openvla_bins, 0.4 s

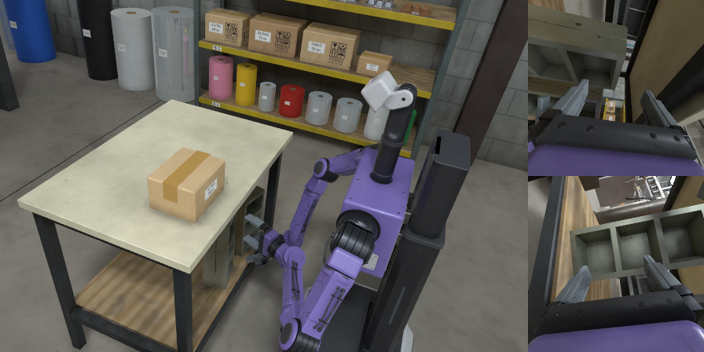R -59 313 1739, -90 18 -39, 8 -82 -57, 94. L -57 193 1529, -73 -44 52, 8 -81 -57, 94. Camera 1366, 8 -82 -57

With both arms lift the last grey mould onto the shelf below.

done
